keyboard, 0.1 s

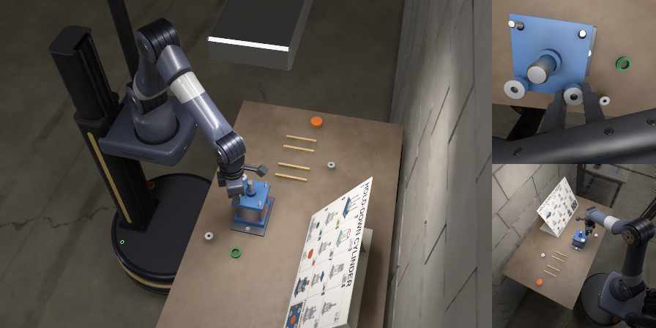R -92 1201 826, 1 100 0, 15 0 -99, 24. Base. Camera 1345, -4 78 62, 100 5 0

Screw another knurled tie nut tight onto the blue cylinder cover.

> e11 x4
